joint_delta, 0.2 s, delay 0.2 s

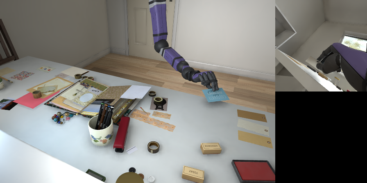R joints -54 8 77 14 19 1, 424 479 50, 71 59 -39, 30 25 92, 0, tips 15 40 123, 24 54 121, 6 53 125, -8 30 71, -17 31 63. Torso joints 231. Base. Camera 1269 508 511, -76 -39 -52, -45 89 -1

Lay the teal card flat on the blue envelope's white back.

R514471673580350483501t500508497i500496499m499494497r500500499l501500500
